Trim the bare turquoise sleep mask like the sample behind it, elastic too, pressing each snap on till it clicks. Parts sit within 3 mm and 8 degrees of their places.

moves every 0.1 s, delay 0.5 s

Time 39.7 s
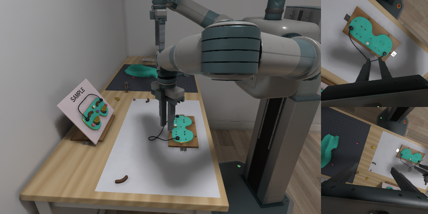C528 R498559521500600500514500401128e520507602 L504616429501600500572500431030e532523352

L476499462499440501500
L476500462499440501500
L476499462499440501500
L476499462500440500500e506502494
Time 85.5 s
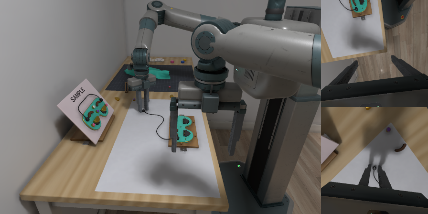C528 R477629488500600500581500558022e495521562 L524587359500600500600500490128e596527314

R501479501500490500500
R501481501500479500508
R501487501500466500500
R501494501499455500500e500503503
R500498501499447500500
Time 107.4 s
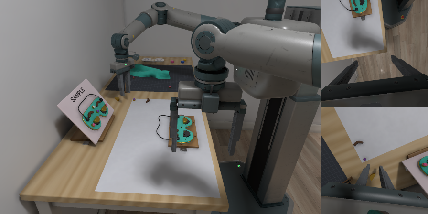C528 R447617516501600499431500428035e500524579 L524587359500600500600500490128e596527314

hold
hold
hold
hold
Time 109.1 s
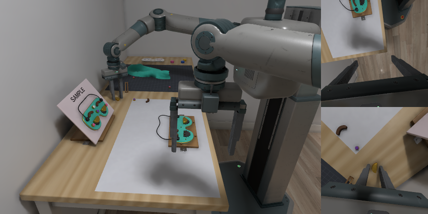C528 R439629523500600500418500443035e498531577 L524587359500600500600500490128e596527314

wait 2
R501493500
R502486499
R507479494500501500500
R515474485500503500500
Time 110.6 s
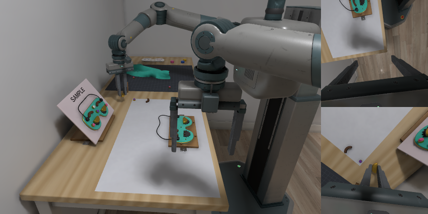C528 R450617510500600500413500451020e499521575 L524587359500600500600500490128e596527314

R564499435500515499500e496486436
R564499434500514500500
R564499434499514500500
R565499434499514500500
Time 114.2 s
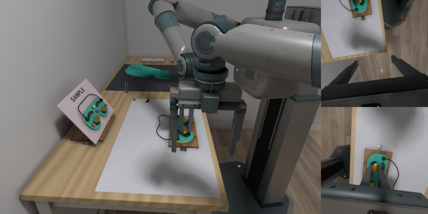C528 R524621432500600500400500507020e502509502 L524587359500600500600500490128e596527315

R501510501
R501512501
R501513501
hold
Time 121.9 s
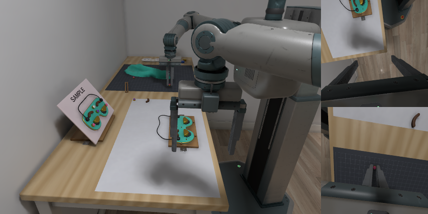C528 R513621558500600500400500507013e549536633 L524587360500600500600500490128e596527315

R503499405e431485405
R504499405e440490402
R505499405e450493400
R507499405e459496399
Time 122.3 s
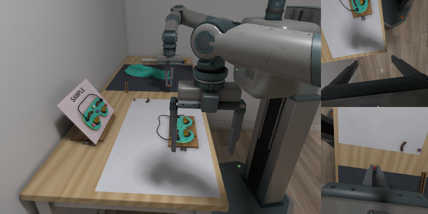C528 R511616536500600501400500507013e529528619 L524587359500600500600500490128e596527315

R509500406e468499400
R510499406e477500400
R511500406e485502401
R513499406e492504404
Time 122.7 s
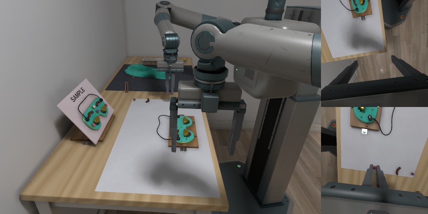C528 R511615502500600501400500507013e502521581 L524587359500600500600500490128e596527315

R514499407e499506405
R516499408e505508408
R517499410e510509413
R517500415e515509418
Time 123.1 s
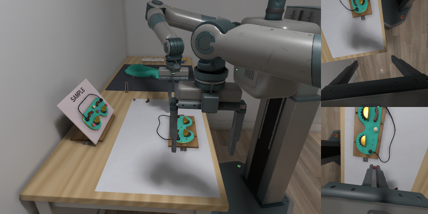C528 R514616472501600501400501507013e493520549 L524587359500600500600500490128e596527314

R514503431e515511434
R511508450
R506511471
R502511486
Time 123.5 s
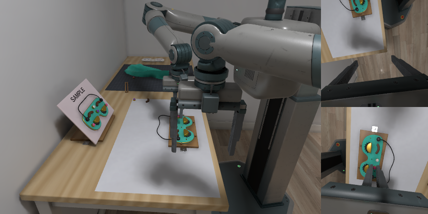C528 R519616443501600501400501507013e493522519 L524587359500600500600500490128e596527315

R500508496
R500505500
hold
hold
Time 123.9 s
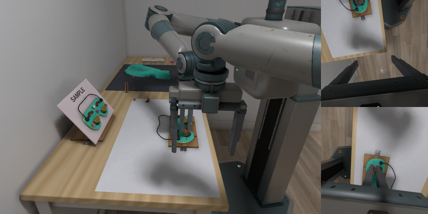C528 R523618424501600501400501507013e498525501 L524587359500600500600500490128e596527315

hold
hold
hold
hold
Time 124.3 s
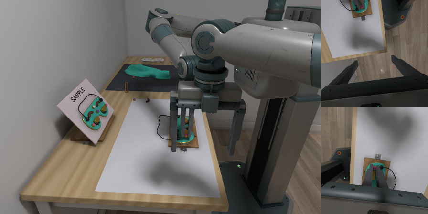C528 R523620423500600500400500507013e498526500 L524587359500600500600500490128e596527315

R500499502
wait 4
R501500501
hold
hold
hold
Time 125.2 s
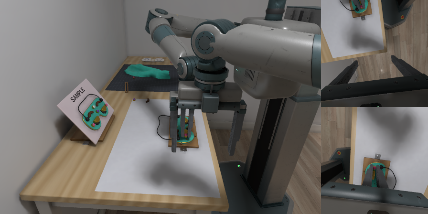C528 R523620423500600500400500507013e498527500 L524587359500600500600500490128e596527315

R502503501
R503506501
R503507501
R503506501
R502505501
R501505501
R501506501
R501507501
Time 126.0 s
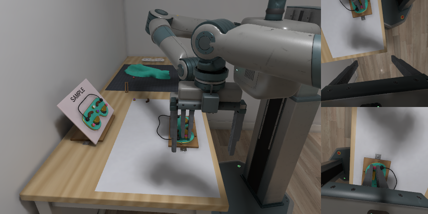C528 R523622423500600500400500507013e498528499 L524587359500600500600500490128e596527315

R501508501
R501510501
hold
hold
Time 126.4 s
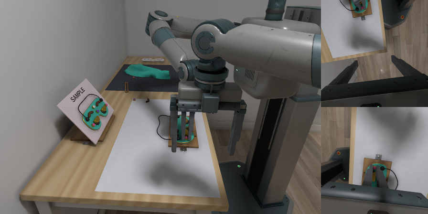C528 R523624423500600500400500507013e498529499 L524587359500600500600500490128e596527315

hold
R501505502
R501502502500500500510
R501501502500500500507
hold
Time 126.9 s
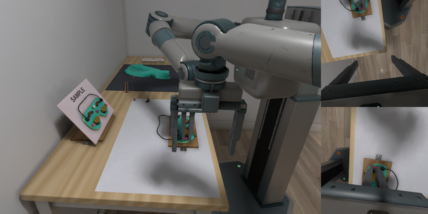C528 R523624423500600500400500507013e498529499 L524587359500600500600500490128e596527315

R501498501
R501496501
R500491501
R500486503
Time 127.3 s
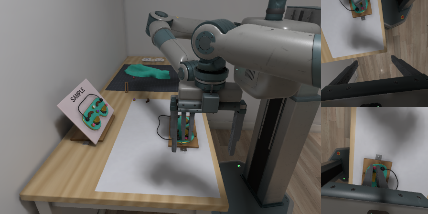C528 R523625423500600500400500507023e497530499 L524587359500600500600500490128e596527315

R497479510500501500500
R493474521500502500508
R485470541500504500500
R478470560500505500500
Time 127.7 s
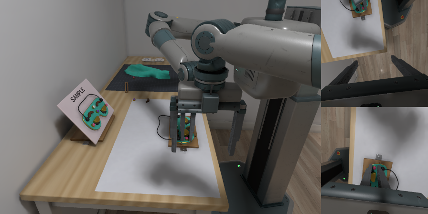C528 R524624423500600500400500507020e497529499 L524587359500600500600500490128e596527315

R472478575500506500500e487483578
R469487583500506500500e490488585
R468495586500507499500e494494589
R468498587501507499500e499498590
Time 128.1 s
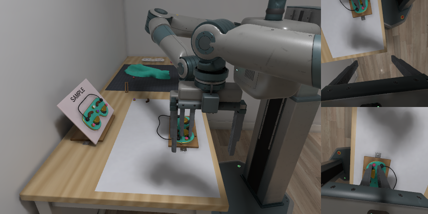C528 R522618426500600500400500508028e496524506 L524587359500600500600500490128e596527315

R468499588501507500500e505501591
R468500588501507500500e511502590
R468500588501507500500e517504589
R468500588501507500500e523505587
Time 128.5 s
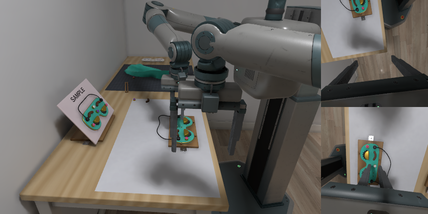C528 R513612449500600499401500515028e493519532 L524587359500600500600500490128e596527315

R469500588501507500500e528507584
R468500587501507500500e533508582
R468500587501507500500e536510575
R468500588501507500500e540511572
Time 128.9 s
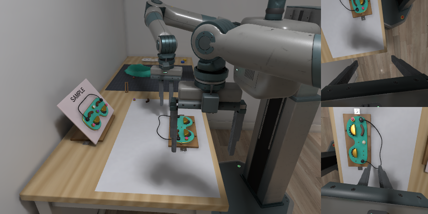C528 R502611476500600499403500522028e495519562 L524587359500600500600500490128e596527314

R468500588501507500500e541511564
R468500588500507500500e542512558
R468500588500507500500
R468500588501507501500
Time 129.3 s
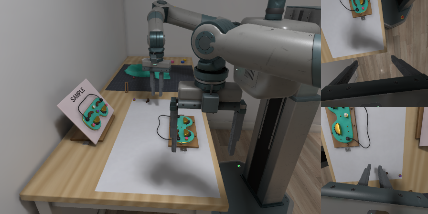C528 R492612504500600499405501530028e505522588 L524587359500600500600500490128e596527314

R468500587501507501500
R468500587501507501500e532512531
R467500587501507500500e528509525
R467499588501507500500e522509519
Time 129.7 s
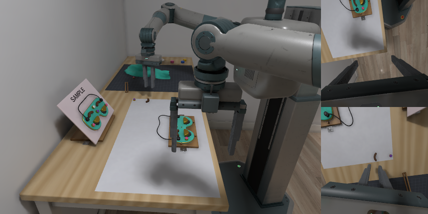C528 R483612528501600499407501536028e515524604 L524587359500600500600500490128e596527314

R467500588501507500500e517507514
R467503587501507501500
R468512585501506501500
R470522580501506501500
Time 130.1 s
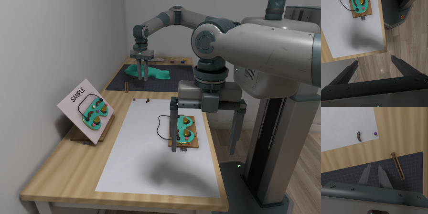C528 R471612559501600499410501544028e530530620 L524587360500600500600500490128e596527314

R476527565501505501500
R482527548501504501500
R489522528
R494515513
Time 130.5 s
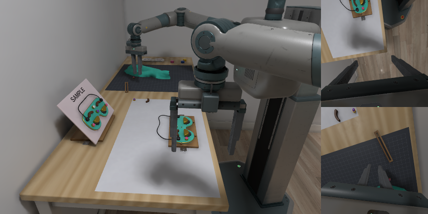C528 R460613586501600499414502551028e535533625 L524587360500600500600500490128e596527314

R497510504
hold
hold
hold
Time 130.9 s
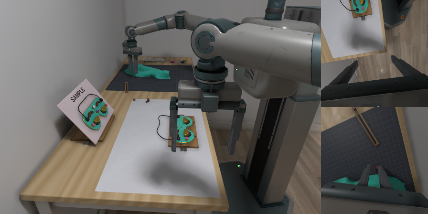C528 R453621607501600498417502555028e534537624 L524587360500600500600500490128e596527314

R501500499
hold
hold
R501499500
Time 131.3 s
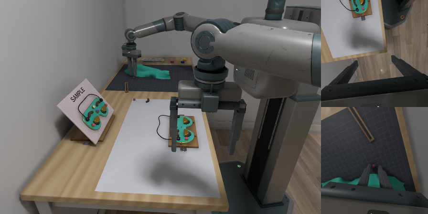C528 R452624609500600499417501556028e533538624 L524587360500600500600500490128e596527314

hold
hold
R501498499
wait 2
R503503498
R505507498
R505509498
R503509499
R502507500
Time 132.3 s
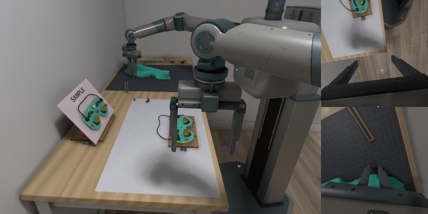C528 R452625609500600499417501556028e533538624 L524587360500600500600500490128e596527314

R501505500
hold
hold
hold
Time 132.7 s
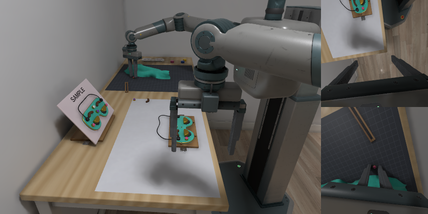C528 R453627608500600499417501556028e534539624 L524587360500600500600500490128e596527314

R501499500500500500472
hold
hold
hold
